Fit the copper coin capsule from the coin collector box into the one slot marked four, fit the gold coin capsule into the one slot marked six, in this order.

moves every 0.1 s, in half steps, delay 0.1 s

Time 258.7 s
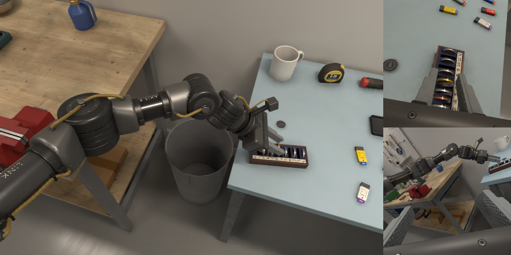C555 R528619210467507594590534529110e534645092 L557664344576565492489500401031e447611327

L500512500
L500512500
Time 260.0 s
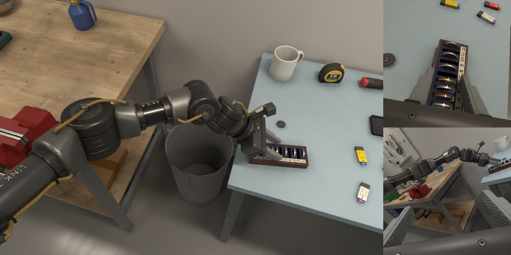C555 R528619210467507594590534529110e534645092 L557669344576565492489500401042e447613326

L501492498
L500482500
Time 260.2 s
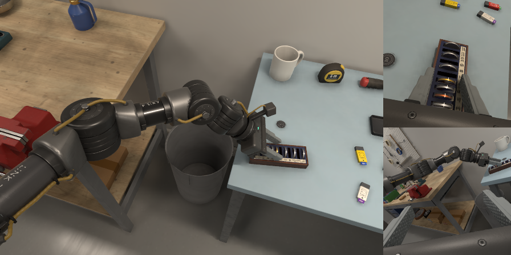C555 R528619210467507594590534529110e534645092 L557669344576565492489500401042e448613326

L497462501
L495446501
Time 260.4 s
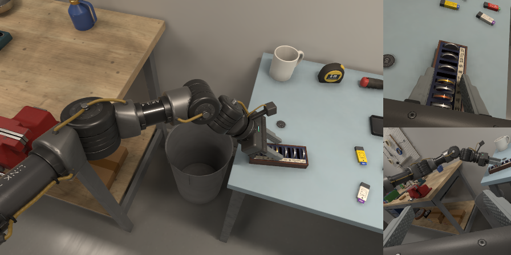C555 R528619210467507594590534529110e534645092 L557668344576565492489500401042e447613327

L487426502
L477418503
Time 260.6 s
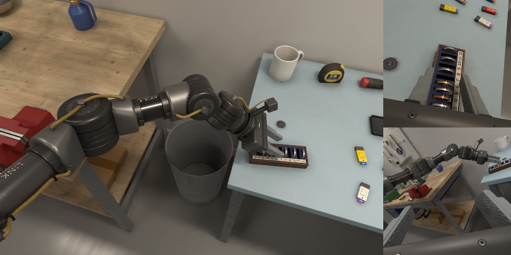C555 R528619210467507594590534529110e534645092 L557663344576565492489500401042e446611328

L467414504
L457422505
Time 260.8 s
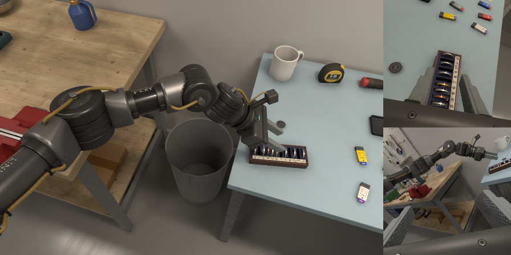C555 R528619210467507594590534529110e534645092 L555655345576565492489500401042e444607330

L457438505
L462456505
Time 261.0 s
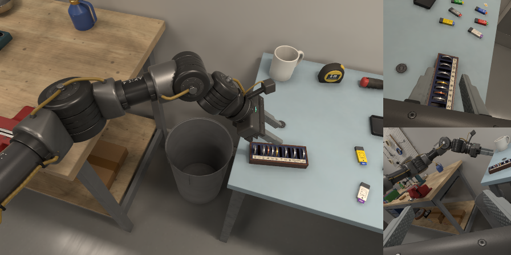C555 R528619210467507594590534529110e534645092 L551648345576565492489500401042e439603332

L477476503
L490490501
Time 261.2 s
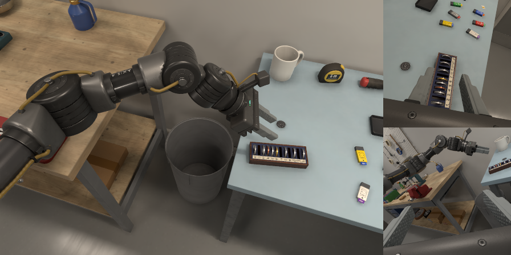C555 R528619210467507594590534529110e534645092 L547643345576565492489500401042e435601334

hold
hold
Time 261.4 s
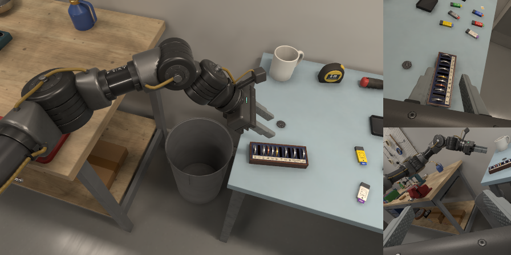C555 R528619210467507594590534529110e534645092 L546642346576565492489500401042e434601334

hold
hold
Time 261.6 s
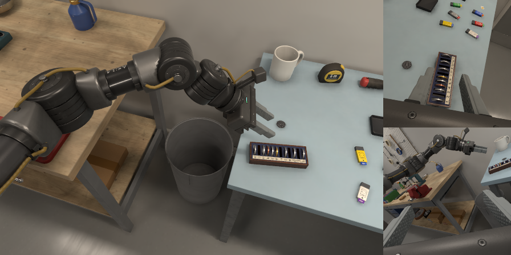C555 R528619210467507594590534529110e534645092 L546642346576565492489500401042e434601334

hold
hold
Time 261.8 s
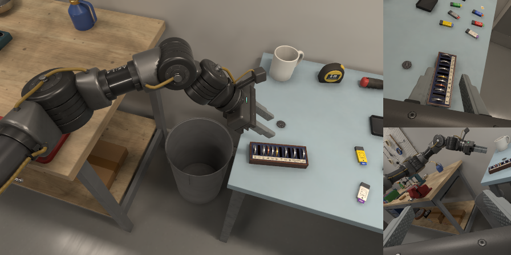C555 R528619210467507594590534529110e534645092 L546642346576565492489500401042e434601334

hold
hold
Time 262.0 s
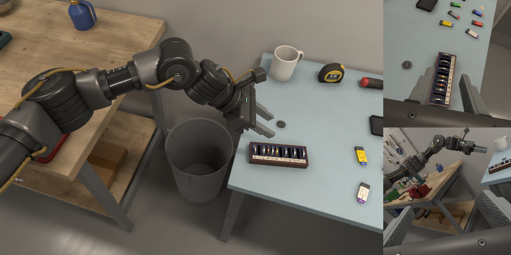C555 R528619210467507594590534529110e534645092 L546642346576565492489500401042e434601334

hold
